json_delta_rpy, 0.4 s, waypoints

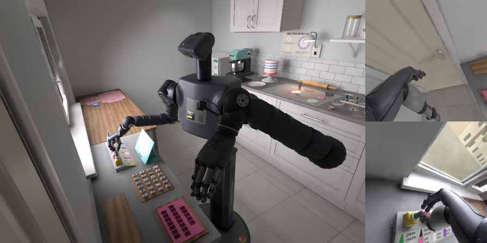R 312 -532 152, 4 -6 -100, 62 -78 7, 12, tips 15 33 124, 24 61 125, 7 60 126, -10 43 56, -22 42 51. L 465 324 474, 0 0 -100, -100 0 0, 96, tips 15 12 123, 21 -106 124, 4 -106 125, -13 -107 122, -28 -104 102. Base. Camera 809 578 860, -64 -63 -44, -67 74 -7

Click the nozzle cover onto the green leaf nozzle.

{"right": {"position": {"x": 0.0, "y": -0.1, "z": 2.2}, "grip": 0.15, "thumb": {"thumb_x": 0.2, "thumb_y": -0.7, "thumb_z": 0.1}, "index": {"index_x": 0.0, "index_y": 0.6, "index_z": 0.1}, "middle": {"middle_x": 0.0, "middle_y": 3.4, "middle_z": -0.1}, "ring": {"ring_x": 0.1, "ring_y": -2.2, "ring_z": 7.8}, "little": {"little_x": 0.8, "little_y": -2.0, "little_z": 4.1}}, "left": {"position": {"x": 0.1, "y": 0.0, "z": 0.0}}, "base": {"forward": 0.1, "left": 0.0, "turn_left": 0.0}}
